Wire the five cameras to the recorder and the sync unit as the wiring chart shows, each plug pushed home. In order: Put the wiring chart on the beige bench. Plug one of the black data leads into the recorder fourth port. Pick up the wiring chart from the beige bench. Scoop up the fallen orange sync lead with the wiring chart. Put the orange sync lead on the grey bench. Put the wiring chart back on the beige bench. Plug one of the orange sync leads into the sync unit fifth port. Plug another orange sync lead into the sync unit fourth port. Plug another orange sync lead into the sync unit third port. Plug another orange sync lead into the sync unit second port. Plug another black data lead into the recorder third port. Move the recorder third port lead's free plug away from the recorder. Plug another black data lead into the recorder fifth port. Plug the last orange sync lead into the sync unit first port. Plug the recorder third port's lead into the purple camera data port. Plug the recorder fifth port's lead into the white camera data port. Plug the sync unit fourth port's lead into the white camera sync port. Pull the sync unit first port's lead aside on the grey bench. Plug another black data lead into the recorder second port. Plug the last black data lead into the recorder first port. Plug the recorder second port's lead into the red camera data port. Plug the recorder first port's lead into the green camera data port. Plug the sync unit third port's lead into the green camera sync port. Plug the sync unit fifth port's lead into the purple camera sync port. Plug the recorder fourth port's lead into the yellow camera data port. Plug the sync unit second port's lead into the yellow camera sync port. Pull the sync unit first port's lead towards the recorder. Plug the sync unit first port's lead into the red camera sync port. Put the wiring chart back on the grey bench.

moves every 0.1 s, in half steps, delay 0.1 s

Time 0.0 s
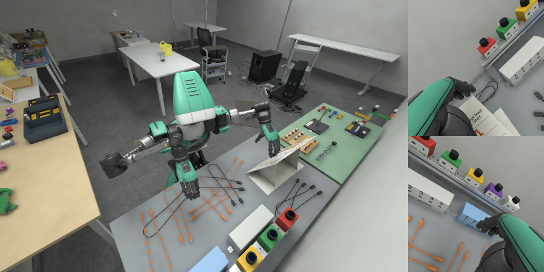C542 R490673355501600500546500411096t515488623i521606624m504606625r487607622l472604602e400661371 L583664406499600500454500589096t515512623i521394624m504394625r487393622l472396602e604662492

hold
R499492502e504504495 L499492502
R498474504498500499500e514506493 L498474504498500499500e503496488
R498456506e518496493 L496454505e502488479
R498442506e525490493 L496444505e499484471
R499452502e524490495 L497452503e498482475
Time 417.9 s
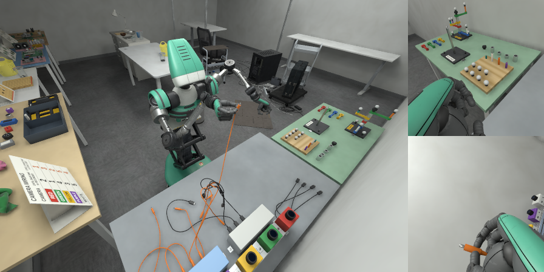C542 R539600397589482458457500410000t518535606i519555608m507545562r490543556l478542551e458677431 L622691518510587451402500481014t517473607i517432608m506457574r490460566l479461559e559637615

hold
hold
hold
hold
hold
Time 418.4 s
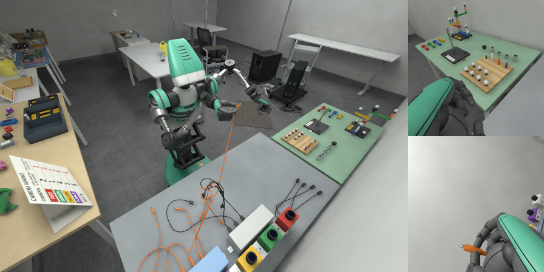C542 R539600397589482458457500410000t518535606i519555608m507545562r490543556l478542551e458677431 L622691518510587451402500481014t517473607i517432608m506457574r490460566l479461559e559637615

hold
hold
hold
hold
hold
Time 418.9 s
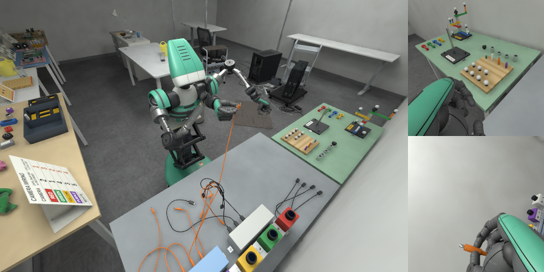C542 R539600397589482458457500410000t518535606i519555608m507545562r490543556l478542551e458677431 L622691518510587451402500481014t517473607i517432608m506457574r490460566l479461559e559637615

hold
hold
hold
hold
hold
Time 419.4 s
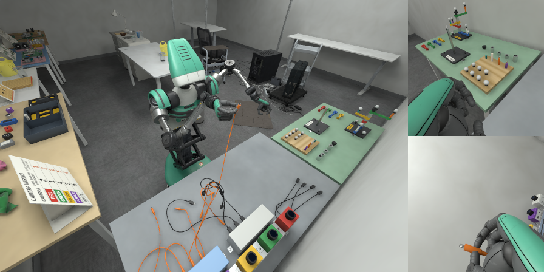C542 R539600397589482458457500410000t518535606i519555608m507545562r490543556l478542551e458677431 L622691518510587451402500481014t517473607i517432608m506457574r490460566l479461559e559637615

hold
hold
hold
hold
hold
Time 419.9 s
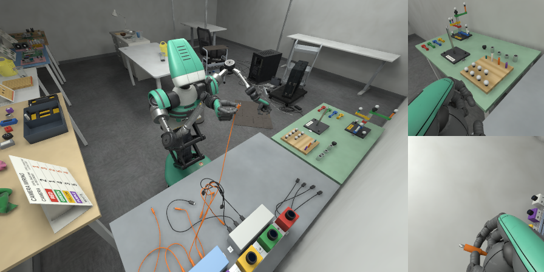C542 R539600397589482458457500410000t518535606i519555608m507545562r490543556l478542551e458677431 L622691518510587451402500481014t517473607i517432608m506457574r490460566l479461559e559637615

R500492503
R499488504500498500500
R498486506
R497488508500496500500
R497488508
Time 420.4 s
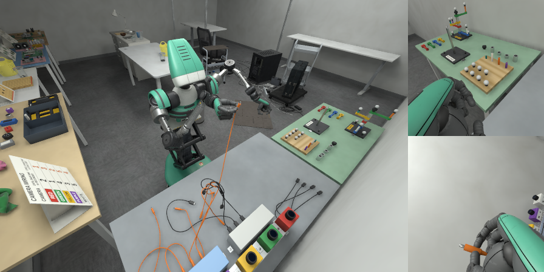C542 R539598398589482459458500409000t518535606i519555608m507545562r490543556l478542551e458676431 L622691518510587451402500481014t517473607i517432608m506457574r490460566l479461559e559637615

R498486506498496499500
R498486506t502509496i502489493
R498486506501498498500
R498486506501498498500
R498486506e496490495
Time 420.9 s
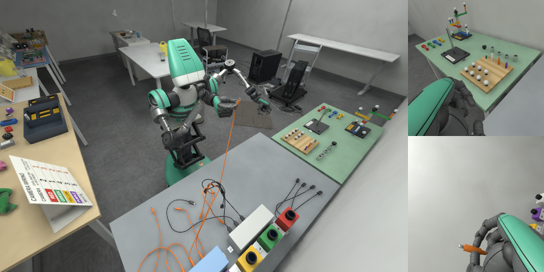C542 R538596399590481461460500408000t518535606i521555608m507545562r490543556l478542551e459675431 L622691518510587451402500481014t517473607i517432608m506457574r490460566l479461559e559637615

R497486508500498500500e493488492
R497488508500498500500e493486492
R498488509e495488494
R500486507500498500500e496488495
R500486507e498488496
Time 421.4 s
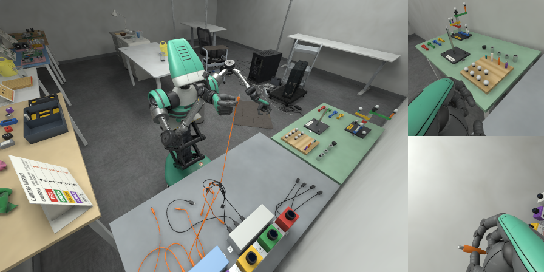C542 R538593400591481463462500408000t517534607i522555608m507545562r490543556l478542551e458673430 L622691518510587451402500481014t517473607i517432608m506457574r490460566l479461559e559637615

R498486506500498500500t503510495i499489492e495490496
R497486508e495490496
R497484508498498499500e497490498
R497486508
R498486506500498500500
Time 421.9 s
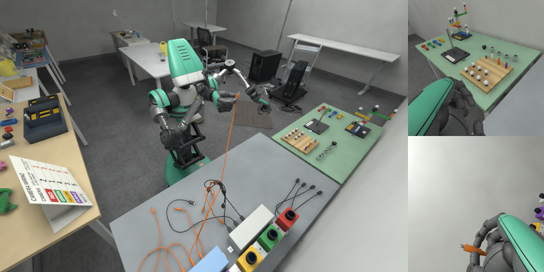C542 R538590402591480464463500407000t518535607i520555608m507545562r490543556l478542551e457670429 L622691518510587451402500481014t517473607i517432608m506457574r490460566l479461559e559637615

R500486507
R500486507500498500500
R497486508
R497486508500498500500
R497486508
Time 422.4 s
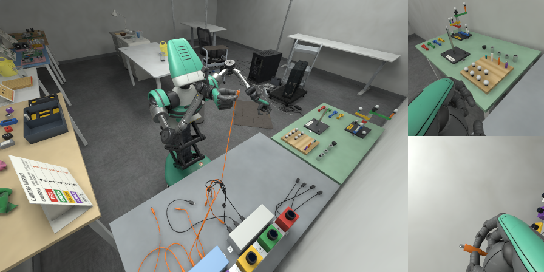C542 R537587403592480466465500406000t518535606i520555608m507545562r490543556l478542551e458668429 L622691518510587451402500481014t517473607i517432608m506457574r490460566l479461559e559637615

R498486509500498500500
R498486509
R498486509
R498486506
R498486506501498498500
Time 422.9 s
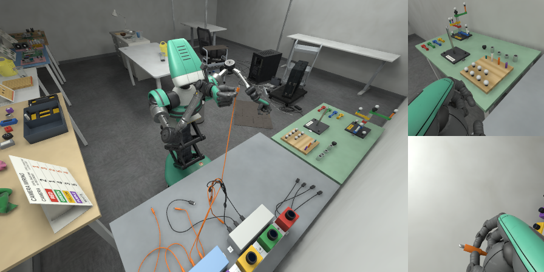C542 R537585404592480467466500406000t518535606i520555608m507545562r490543556l478542551e459666429 L622691518510587451402500481014t517473607i517432608m506457574r490460566l479461559e559637615

R497486508
R497486508500498500500
R498486509
R500486507500498500500
R500486507
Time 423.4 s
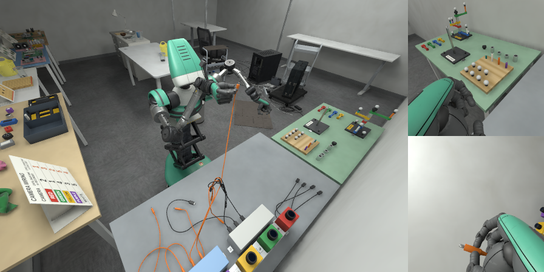C542 R537582406592479468467500406000t518535606i520555608m507545562r490543556l478542551e459664429 L622691518510587451402500481014t517473607i517432608m506457574r490460566l479461559e559637615

R498486506e500490497
R497488508e494488495
R498488506500498500500t503510496i501490494e494488495
R497486508e495488496
R498486506e497488498
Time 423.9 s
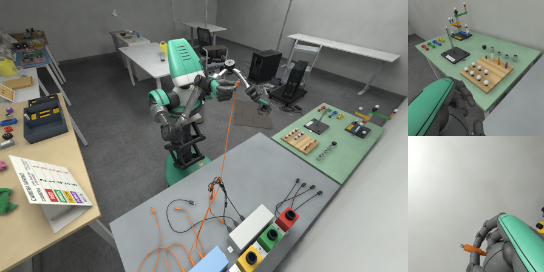C542 R536579407593479469468500405000t518535606i520555608m507545562r490543556l478542551e459662429 L622690518510587451402500481014t517473607i517432608m506457574r490460566l479461559e559637615

R497486508t503510495i500489492e497488498
R498486506e497488498
R498490506500498500500e495490496
R498486506e492488497
R498488506i502490494e496488499
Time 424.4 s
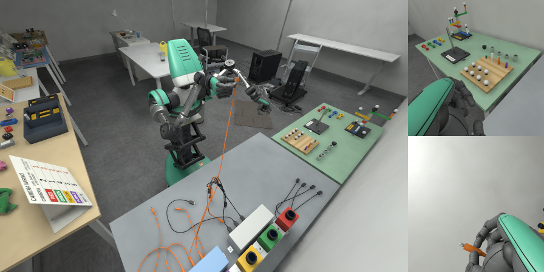C542 R536576408593479470469500405000t519535606i519554608m507545562r490543556l478542551e458659428 L622691518510587451402500481014t517473607i517432608m506457574r490460566l479461559e559637615

R498488506500498500500e498490499
R498488506
R498486506
R498486506
R498488506
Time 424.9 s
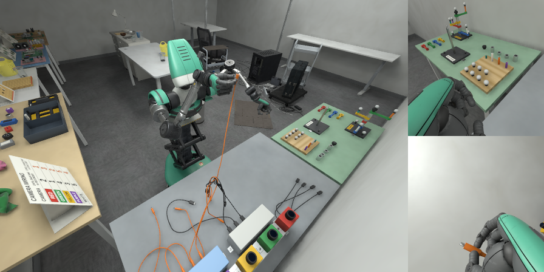C542 R536573410593479472471500404000t520535606i519554608m507545562r490543556l478542551e458656428 L622691518510587451402500481014t517473607i517432608m506457574r490460566l479461559e559637615

R498488506498498499500
R498486506
R498488506501498498500
R497486508
R498488506500498500500
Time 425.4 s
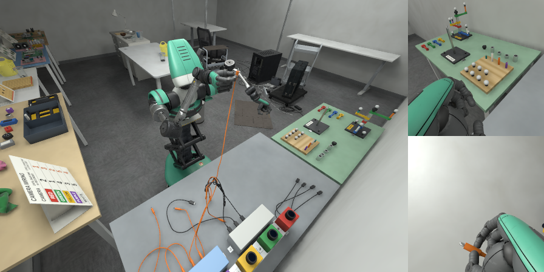C542 R535570411594478473472500404000t520535606i519554608m507545562r490543556l478542551e459654429 L622691518510587451402500481014t517473607i517432608m506457574r490460566l479461559e559637615

R498488506
R498488506
R498486506501498498500
R498486506
R498488506e496488499
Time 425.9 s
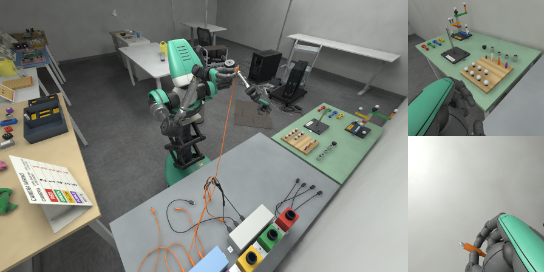C542 R535568412594478474473500404000t520535606i519554608m507545562r490543556l478542551e460652429 L622691518510587451402500481014t517473607i517432608m506457574r490460566l479461559e559637615

R498488506e490486497
R496488505498498499500
R496488505
R498488506500498500500e494488498
R500486507
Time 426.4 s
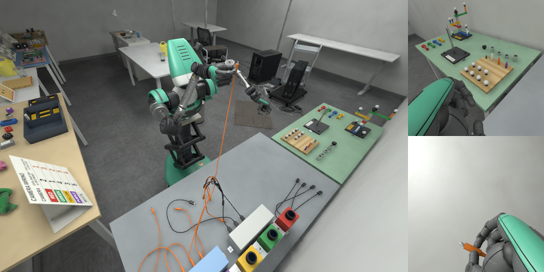C542 R534565413594477475474500403000t520535606i519554608m507545562r490543556l478542551e459650429 L622691518510587451402500481014t517473607i517432608m506457574r490460566l479461559e559637615

R498486506500498500500
R498488506
R498488506500498500500e496490499
R498488506500498500500e496490499
R498488506t500510496i502490493e497490500
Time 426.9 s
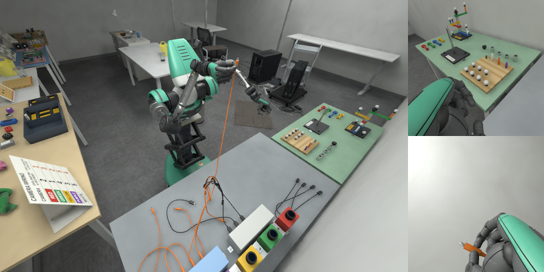C542 R534562415594477477476500403000t520535606i519554608m507545562r490543556l478542551e458647429 L622691518510587451402500481014t517473607i517432608m506457574r490460566l479461559e559637615

R498486506500498500500e499490502
R498486506
R498488506500498500500
R498488506
R498488506500498497500
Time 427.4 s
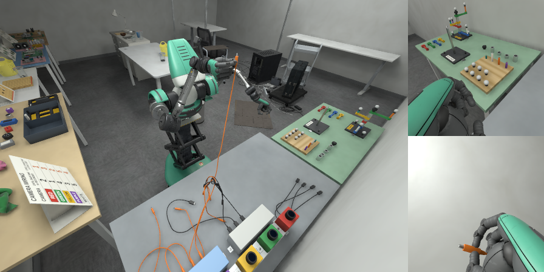C542 R534559416595477478477500403000t518535607i522554608m507545562r490543556l478542551e458644430 L622691518510587451402500481014t517473607i517432608m506457574r490460566l479461559e559637615

R498488506500498497500
R498488506t503510495i499489493
R496486505500498500500
R496486505500496500500
R498488506
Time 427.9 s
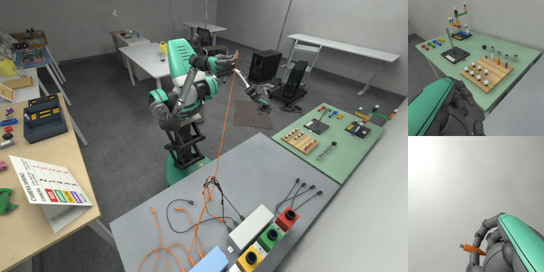C542 R534556417595476479479500402000t519535607i520554608m507545562r490543556l478542551e459643430 L622691518510587451402500481014t517473607i517432608m506457574r490460566l479461559e559637615

R498490506
hold
hold
hold
hold
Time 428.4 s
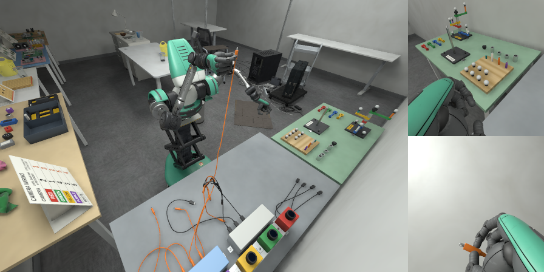C542 R533554418595476481480500402000t519535607i520554608m507545562r490543556l478542551e459641431 L622691518510587451402500481014t517473607i517432608m506457574r490460566l479461559e559637615

hold
hold
hold
hold
hold
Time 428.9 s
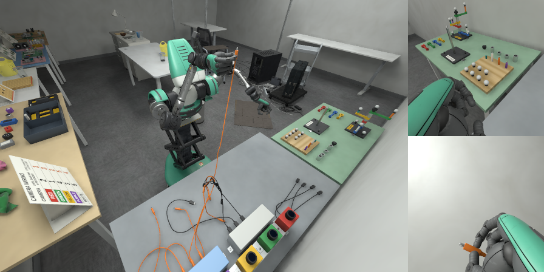C542 R533555418595476481480500402000t519535607i520554608m507545562r490543556l478542551e459641431 L622691518510587451402500481014t517473607i517432608m506457574r490460566l479461559e559637615

hold
hold
hold
hold
hold
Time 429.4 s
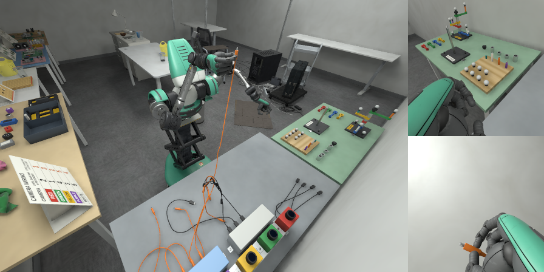C542 R533555418595476481480500402000t519535607i520554608m507545562r490543556l478542551e459641431 L622691518510587451402500481014t517473607i517432608m506457574r490460566l479461559e559637615

hold
R499496502500498500500
R498492503e496494499
R498488506500496500500e491490498
R498486506e493490500
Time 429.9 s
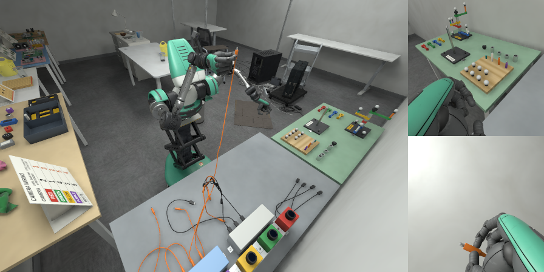C542 R533554418595476482481500402000t519535607i520554608m507545562r490543556l478542551e459641431 L622691518510587451402500481014t517473607i517432608m506457574r490460566l479461559e559637615

R498486506500496497500e493488500
R498488506e493488500
R498488506e494488501
R498488506500496500500e494488501
R498488506e493492500
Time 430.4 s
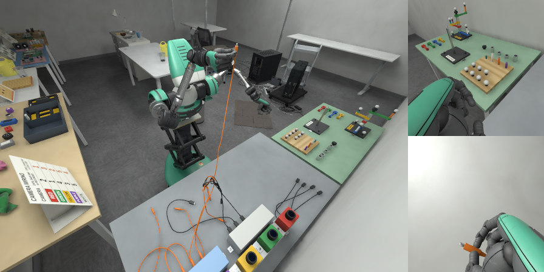C542 R533551420595474484483500401000t519535607i520554608m507545562r490543556l478542551e457638431 L622691518510587451402500481014t517473607i517432608m506457574r490460566l479461559e559637615

R496488505
R496488505500498500500
R498488506
R498486506
R498486506498498499500
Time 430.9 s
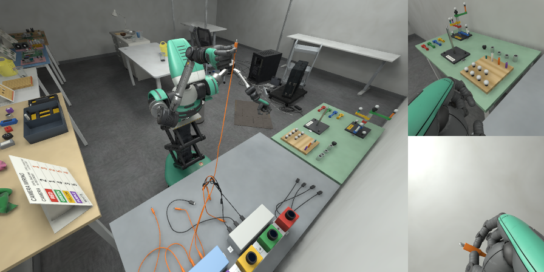C542 R532548421596474486486500401000t519535607i520554608m507545562r490543556l478542551e456636431 L622691518510587451402500481014t517473607i517432608m506457574r490460566l479461559e559637615

R498488506
R498488506501498498500
R498488506501498498500
R498488506
R498488506500498500500
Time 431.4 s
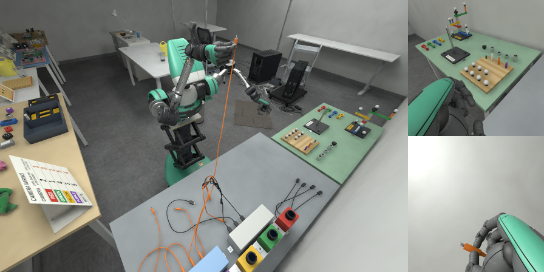C542 R532545422596473488487500401000t519535607i520554608m507545562r490543556l478542551e457634432 L622691518510587451402500481014t517473607i517432608m506457574r490460566l479461559e559637615

R498486506500498500500
R498488506e492488501
R498488506e493486502
R496488505500498500500e492488501
R498486506e493488502
